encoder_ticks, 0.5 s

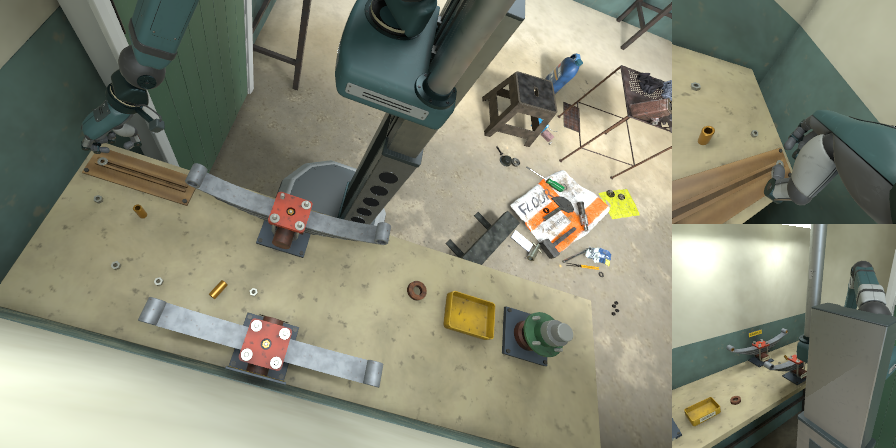R joints -37 61 88 -6 1, 564 399 124, 0 0 -100, 80 59 0, 16, tips 18 25 107, 17 69 108, 6 43 74. Torso joints 824. Base. Camera 112 741 866, -9 -41 -91, -95 -24 21
1628,2746,3049,1977,2055,16,18,25,107,17,69,108,6,43,74,824,0,0,2048

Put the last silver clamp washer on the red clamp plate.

1681,2958,2753,2057,2051,16,17,25,107,17,69,108,6,43,74,824,0,0,2048
